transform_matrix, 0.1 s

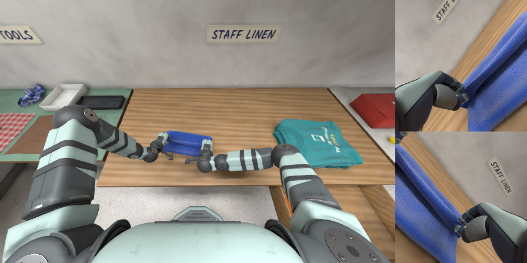R 490 -41 840, 34 -5 -94, 93 -15 35, 1, tips 13 38 101, 15 52 105, 3 50 105, -11 46 103. L 532 174 841, 35 -5 -93, -92 15 -36, 1, tips 14 -35 103, 16 -50 105, 3 -48 104, -11 -43 102. Base. Head 0 55. Camera 127 1 1517, 57 0 -82, 0 -100 0
right matrix: 0.154 0.926 0.344 0.490 0.988 -0.146 -0.050 -0.041 0.004 0.348 -0.938 0.840; gripper: 0.001; thumb: 0.013 0.038 0.101; index: 0.015 0.052 0.105; middle: 0.003 0.050 0.105; ring: -0.011 0.046 0.103
left matrix: -0.157 -0.922 0.354 0.532 -0.988 0.148 -0.051 0.174 -0.005 -0.357 -0.934 0.841; gripper: 0.001; thumb: 0.014 -0.035 0.103; index: 0.016 -0.050 0.105; middle: 0.003 -0.048 0.104; ring: -0.011 -0.043 0.102
base: 0.000 0.000 0.000
head: 0.000 0.960

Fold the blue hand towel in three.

right matrix: 0.155 0.929 0.335 0.486 0.988 -0.146 -0.051 -0.041 0.002 0.339 -0.941 0.834; gripper: 0.000; thumb: 0.016 0.056 0.091; index: 0.016 0.035 0.098; middle: 0.004 0.042 0.101
left matrix: -0.156 -0.926 0.345 0.528 -0.988 0.148 -0.051 0.174 -0.004 -0.348 -0.937 0.834; gripper: 0.000; thumb: 0.016 -0.057 0.091; index: 0.017 -0.033 0.098; middle: 0.004 -0.042 0.101
head: 0.000 0.957
